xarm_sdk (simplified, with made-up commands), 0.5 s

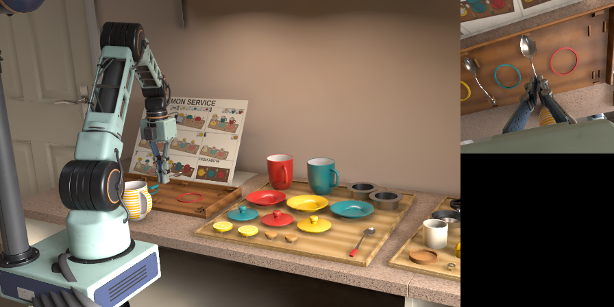R 532 205 876, -1 -1 -100, 0 -100 1, 4. Base. Camera -829 -866 1411, 82 50 -27, 50 -86 -6
arm.set_servo_cartesian([532.0, 205.3, 876.1, 179.4, 0.5, -0.2])
arm.set_gripper_position(22)
base.move(0.0, 0.0, 0.0)

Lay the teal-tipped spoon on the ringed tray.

arm.set_servo_cartesian([532.6, 204.8, 873.8, 179.7, 0.4, -0.2])
arm.set_gripper_position(0)
base.move(0.0, 0.1, 0.0)
